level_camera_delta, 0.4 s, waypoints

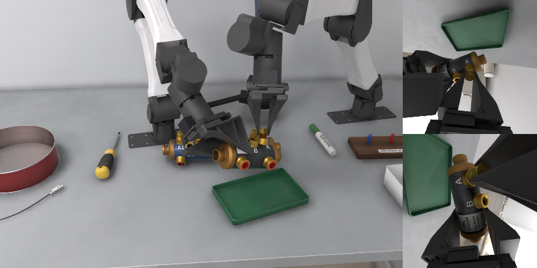R 83 499 670, 50 56 -65, 46 -82 -35, 53. L 131 472 723, -3 83 -56, 100 0 -5, 19. Camera 636, 0 55 83, 100 0 0

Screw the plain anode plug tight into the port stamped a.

R500500500500500500490 L497504500502460527515
